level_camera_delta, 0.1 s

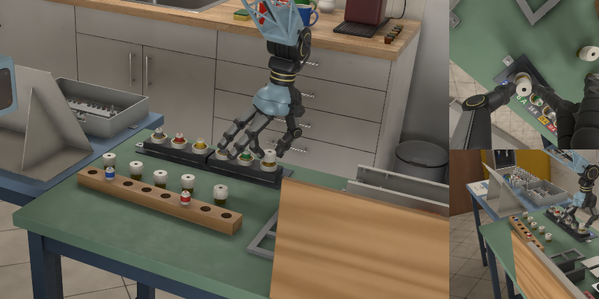R 149 662 1418, -8 100 -3, -91 -8 -40, 28, tips 0 -27 175, 30 118 163, 0 24 177, -30 117 163. Camera 742, 2 43 90, 100 -5 0

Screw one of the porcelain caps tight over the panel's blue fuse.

R500500499500541500485t500510497i500492506m500484495r500492505
